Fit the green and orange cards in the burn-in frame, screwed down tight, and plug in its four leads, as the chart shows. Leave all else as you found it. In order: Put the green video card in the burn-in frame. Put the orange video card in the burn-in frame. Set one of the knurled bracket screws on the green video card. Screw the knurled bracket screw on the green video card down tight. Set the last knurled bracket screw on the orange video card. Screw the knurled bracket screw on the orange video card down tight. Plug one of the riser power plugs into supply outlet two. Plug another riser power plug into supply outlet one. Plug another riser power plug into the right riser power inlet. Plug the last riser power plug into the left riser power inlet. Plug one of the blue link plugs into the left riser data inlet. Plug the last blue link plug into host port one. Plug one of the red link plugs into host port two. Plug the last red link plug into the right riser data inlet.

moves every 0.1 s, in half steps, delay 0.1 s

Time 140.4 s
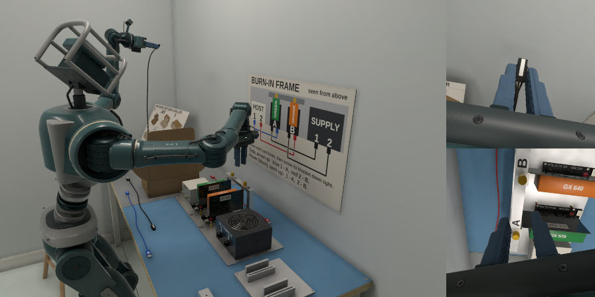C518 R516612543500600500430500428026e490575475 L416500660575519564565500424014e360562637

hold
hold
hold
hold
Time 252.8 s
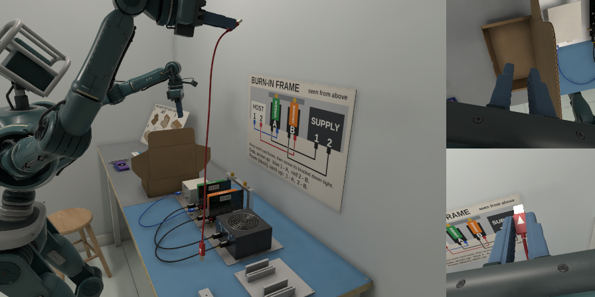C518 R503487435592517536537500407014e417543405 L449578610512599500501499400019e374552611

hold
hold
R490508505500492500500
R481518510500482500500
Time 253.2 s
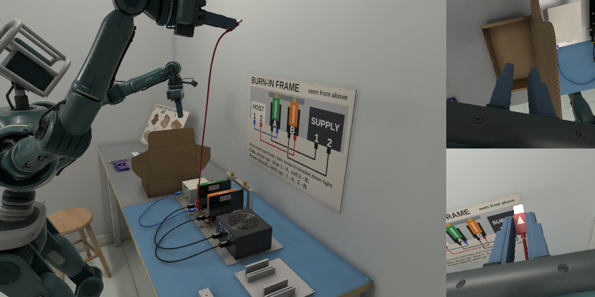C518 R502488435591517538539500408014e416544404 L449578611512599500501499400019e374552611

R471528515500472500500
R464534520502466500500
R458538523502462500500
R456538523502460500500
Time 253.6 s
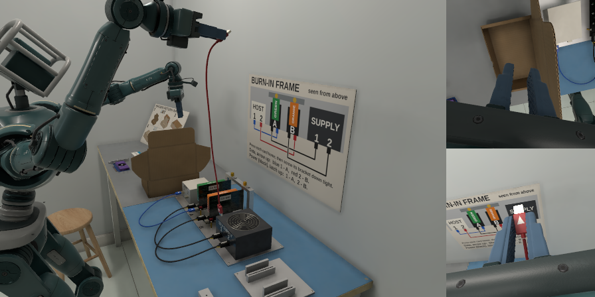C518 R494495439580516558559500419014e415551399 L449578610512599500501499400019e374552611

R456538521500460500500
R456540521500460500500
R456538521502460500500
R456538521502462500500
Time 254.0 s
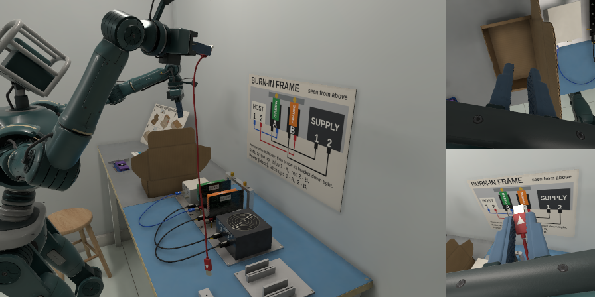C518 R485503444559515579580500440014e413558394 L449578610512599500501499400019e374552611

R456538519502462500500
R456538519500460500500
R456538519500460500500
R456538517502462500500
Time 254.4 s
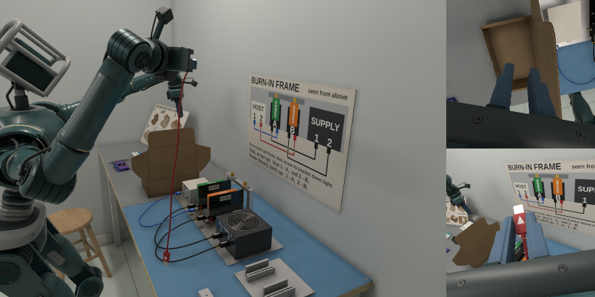C518 R475512448534515593594500465014e411564392 L449578610512599500501499400019e374552611

R463530512502470500500
R473522509500478500500
R487512505500488500500
R496504502
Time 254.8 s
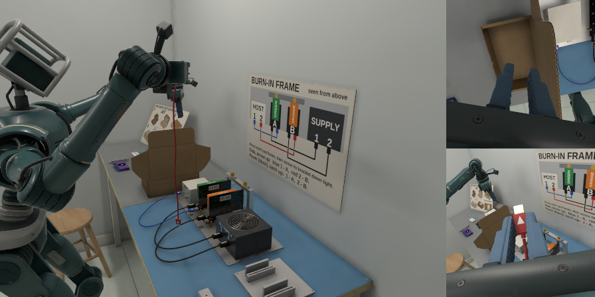C518 R469516450518514597598500482014e411566391 L449578610512599500501499400019e374552611

hold
hold
hold
hold
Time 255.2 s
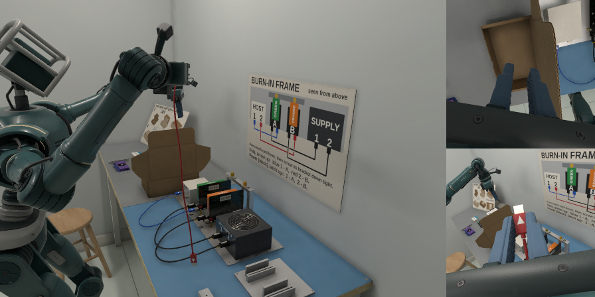C518 R469517450518514597598500482014e411566391 L449578610512599500501499400019e374552611

hold
hold
hold
hold
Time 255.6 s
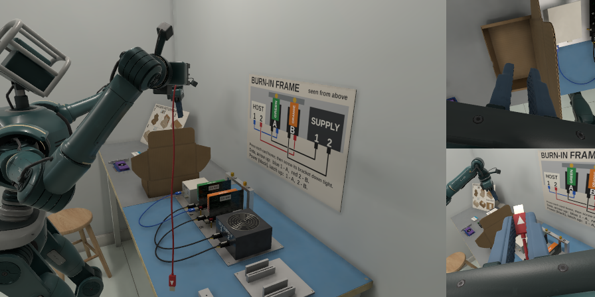C518 R469517450518514597598500482014e411566391 L449578610512599500501499400019e374552611

hold
hold
hold
hold
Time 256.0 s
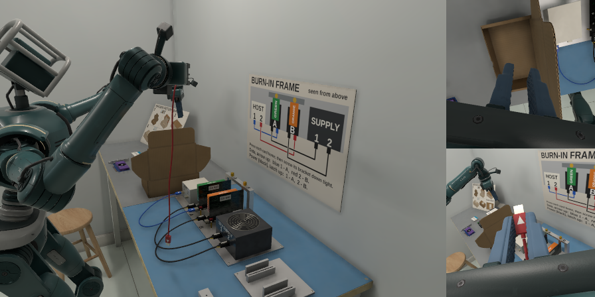C518 R469517450518514597598500482014e411566391 L449578610512599500501499400019e374552611

hold
hold
hold
hold
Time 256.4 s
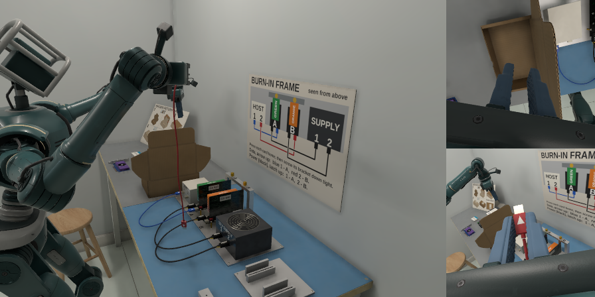C518 R469517450518514597598500482014e411566391 L449578610512599500501499400019e374552611

hold
hold
hold
hold
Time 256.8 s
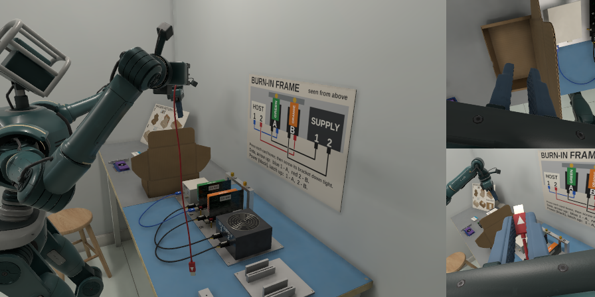C518 R469517450518514597598500482014e411566391 L449578610512599500501499400019e374552611

hold
hold
hold
hold
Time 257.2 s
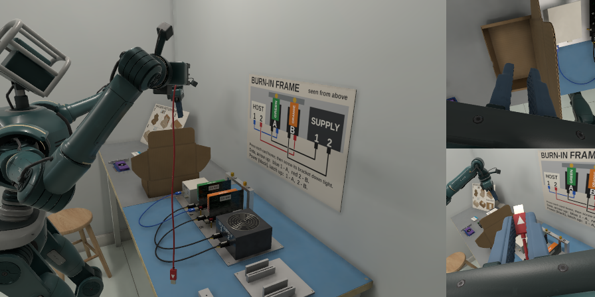C518 R469517450518514597598500482014e411566391 L449578610512599500501499400019e374552611

hold
hold
hold
hold
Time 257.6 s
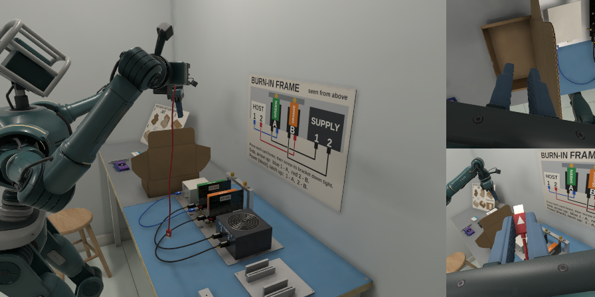C518 R469517450518514597598500482014e411566391 L449578610512599500501499400019e374552611

hold
hold
hold
hold
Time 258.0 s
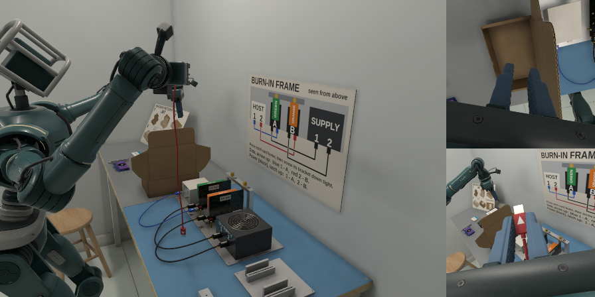C518 R469517450518514597598500482014e411566391 L449578610512599500501499400019e374552611

hold
hold
hold
hold
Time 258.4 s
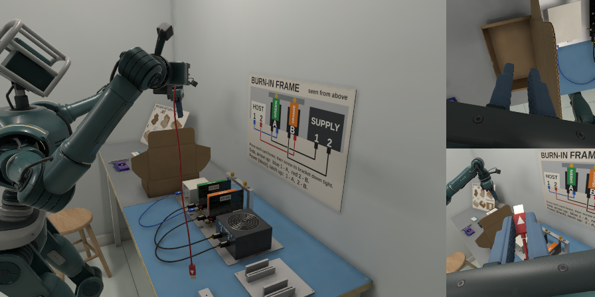C518 R469517450518514597598500482014e411566391 L449578610512599500501499400019e374552611

hold
hold
hold
hold
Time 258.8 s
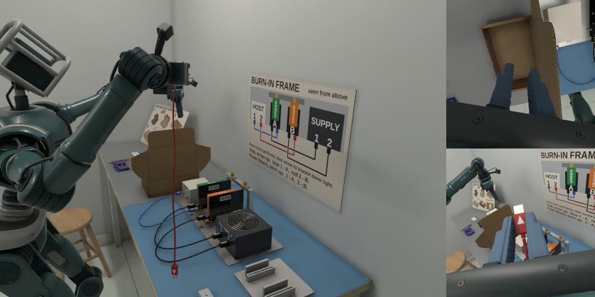C518 R469517450518514597598500482014e411566391 L449578610512599500501499400019e374552611

hold
hold
hold
hold
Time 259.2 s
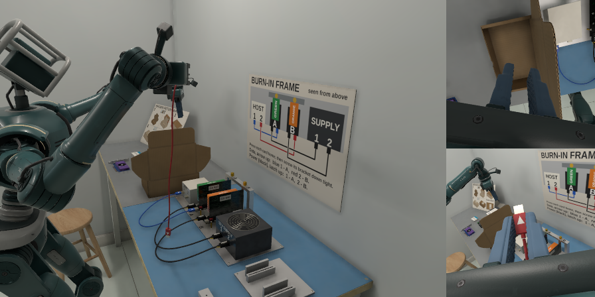C518 R469517450518514597598500482014e411566391 L449578610512599500501499400019e374552611

hold
hold
hold
hold
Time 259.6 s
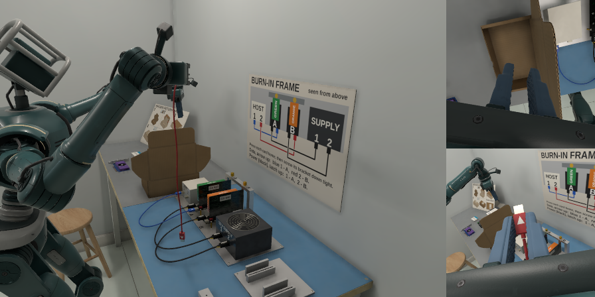C518 R469517450518514597598500482014e411566391 L449578610512599500501499400019e374552611

hold
hold
hold
hold
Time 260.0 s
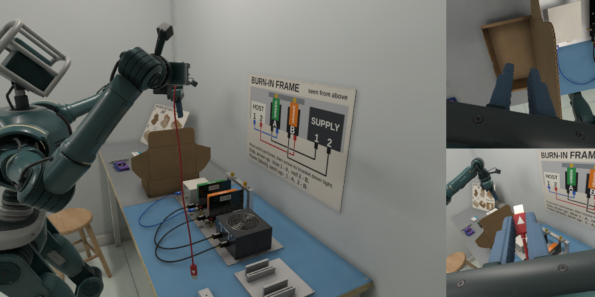C518 R469517450518514597598500482014e411566391 L449578610512599500501499400019e374552611

hold
hold
hold
hold
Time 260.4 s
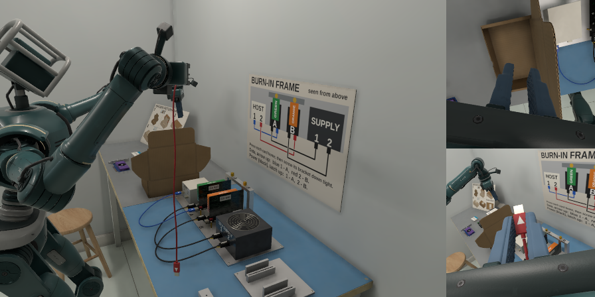C518 R469517450518514597598500482014e411566391 L449578610512599500501499400019e374552611

hold
hold
hold
hold
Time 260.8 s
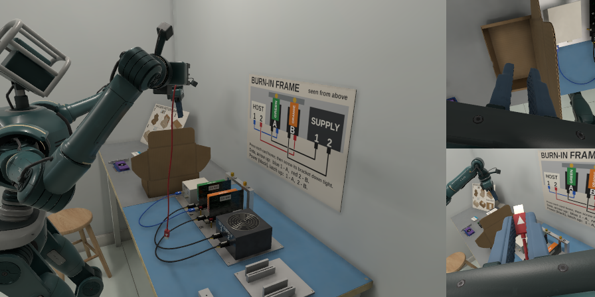C518 R469517450518514597598500482014e411566391 L449578610512599500501499400019e374552611

hold
hold
hold
hold
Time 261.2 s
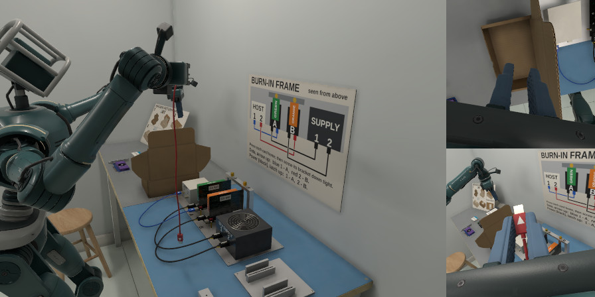C518 R469517450518514597598500482014e411566391 L449578610512599500501499400019e374552611

hold
hold
hold
hold
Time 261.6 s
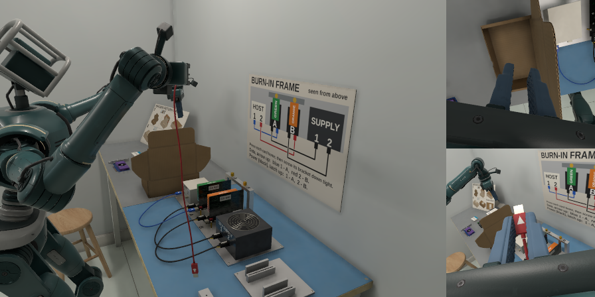C518 R469517450518514597598500482014e411566391 L449578610512599500501499400019e374552611

hold
hold
hold
hold
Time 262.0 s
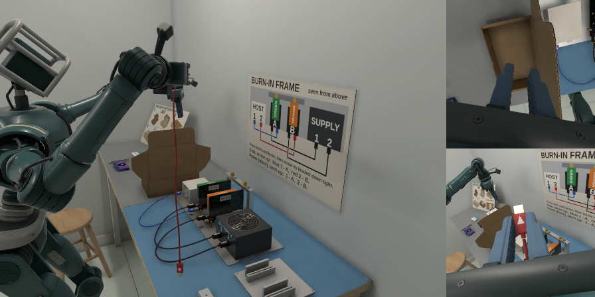C518 R469517450518514597598500482014e411566391 L449578610512599500501499400019e374552611

hold
hold
hold
hold
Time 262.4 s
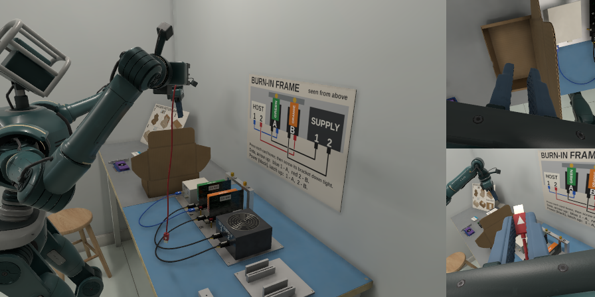C518 R469517450518514597598500482014e411566391 L449578610512599500501499400019e374552611

hold
hold
hold
hold
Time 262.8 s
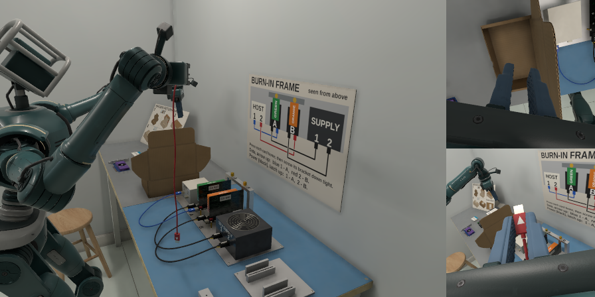C518 R469517450518514597598500482014e411566391 L449578610512599500501499400019e374552611

hold
hold
hold
hold
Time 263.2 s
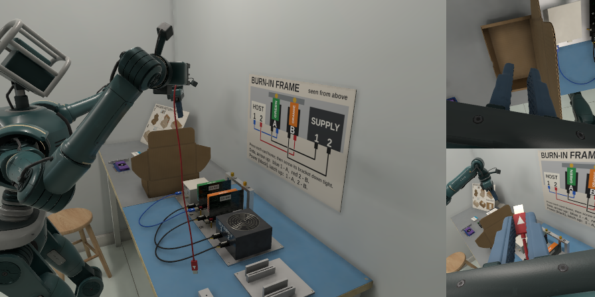C518 R469517450518514597598500482014e411566391 L449578610512599500501499400019e374552611

hold
hold
hold
hold
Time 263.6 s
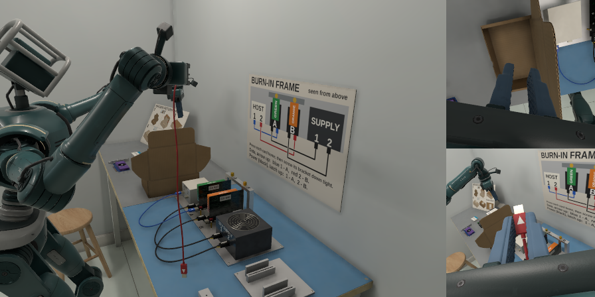C518 R469517450518514597598500482014e411566391 L449578610512599500501499400019e374552611

hold
hold
hold
hold
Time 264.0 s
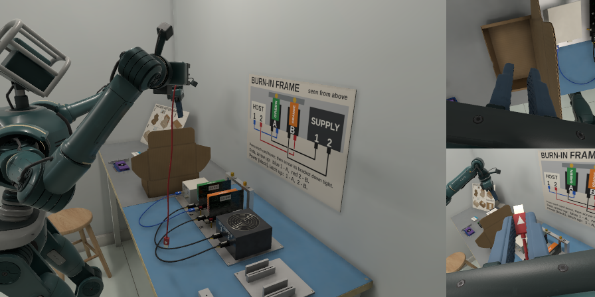C518 R469517450518514597598500482014e411566391 L449578610512599500501499400019e374552611

hold
hold
hold
hold
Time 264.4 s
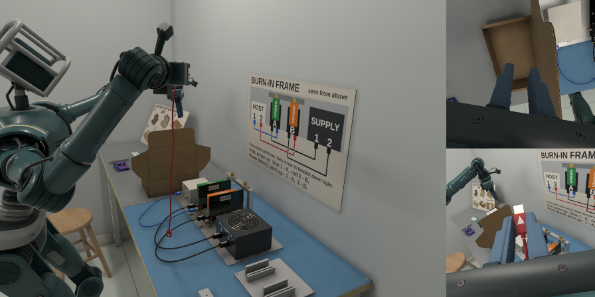C518 R469517450518514597598500482014e411566391 L449578610512599500501499400019e374552611

hold
hold
hold
hold
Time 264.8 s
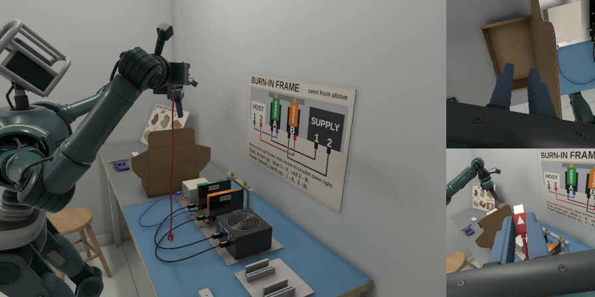C518 R469517450518514597598500482014e411566391 L449578610512599500501499400019e374552611

hold
hold
hold
hold
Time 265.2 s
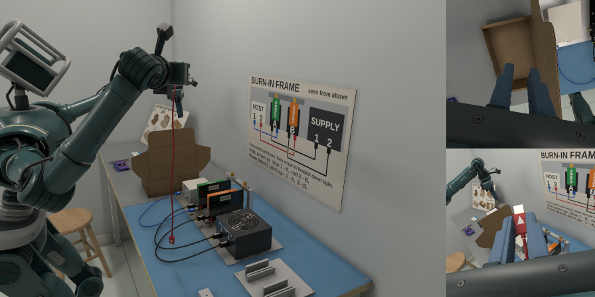C518 R469517450518514597598500482014e411566391 L449578610512599500501499400019e374552611

hold
hold
hold
hold
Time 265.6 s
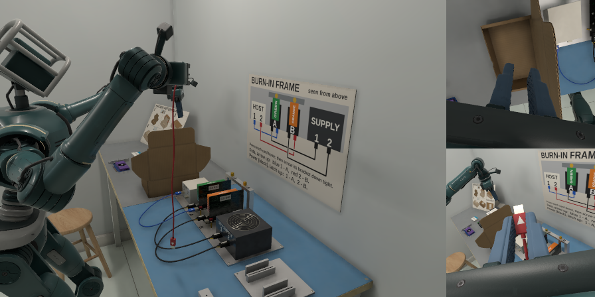C518 R469517450518514597598500482014e411566391 L449578610512599500501499400019e374552611

hold
hold
hold
hold
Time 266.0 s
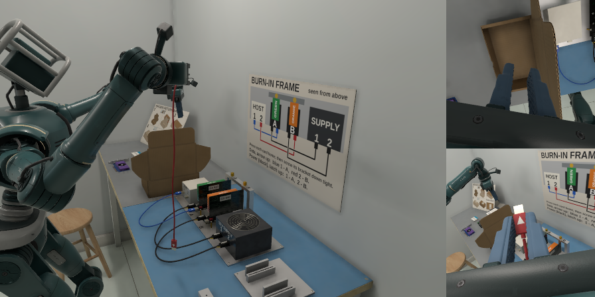C518 R469517450518514597598500482014e411566391 L449578610512599500501499400019e374552611

hold
hold
hold
hold
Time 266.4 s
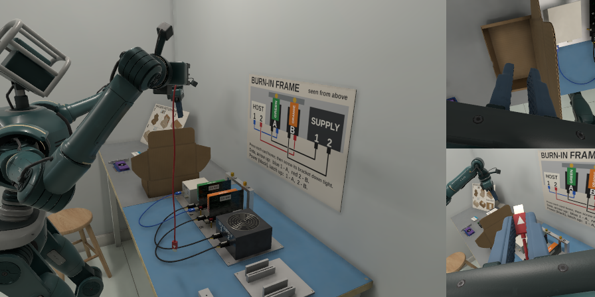C518 R469517450518514597598500482014e411566391 L449578610512599500501499400019e374552611

hold
hold
hold
hold
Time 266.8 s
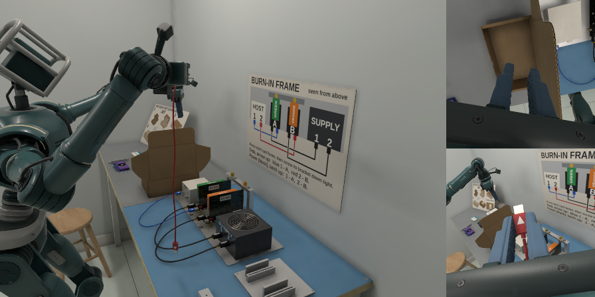C518 R469517450518514597598500482014e411566391 L449578610512599500501499400019e374552611

hold
hold
hold
hold
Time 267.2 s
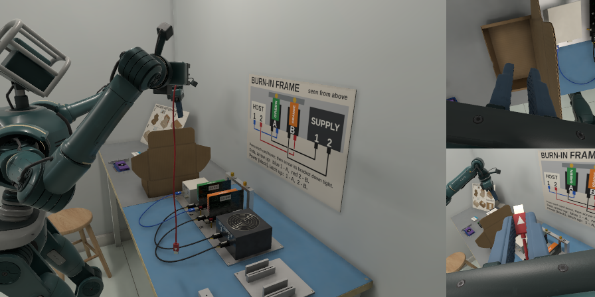C518 R469517450518514597598500482014e411566391 L449578610512599500501499400019e374552611

hold
hold
hold
hold
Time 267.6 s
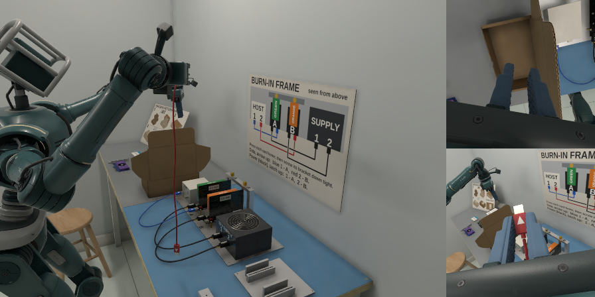C518 R469517450518514597598500482014e411566391 L449578610512599500501499400019e374552611

hold
hold
hold
hold
